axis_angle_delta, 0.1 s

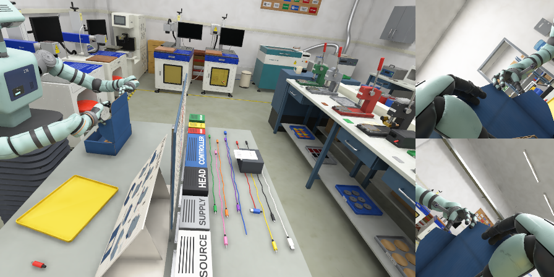R 514 -105 1072, 20 74 -64, 15 62 77, 73, tips 11 -5 105, 18 79 106, 3 81 105. L 529 82 1072, 8 -77 -64, -4 64 -77, 78, tips 15 6 105, 18 -84 105, 2 -85 106. Base. Camera 921 -1039 1538, 7 86 -51, 99 -2 11

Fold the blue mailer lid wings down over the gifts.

right position: -0.1 -0.4 0.1; rotation: 0.99 0.00 0.15 9.8; gripper: 7.5; thumb: 0.1 0.0 -0.1; index: 0.0 0.4 -0.1; middle: 0.0 0.2 0.0
left position: 0.0 0.3 0.1; rotation: -0.97 0.17 -0.16 9.5; gripper: 6.2; thumb: 0.3 -0.5 0.1; middle: 0.0 0.1 0.0
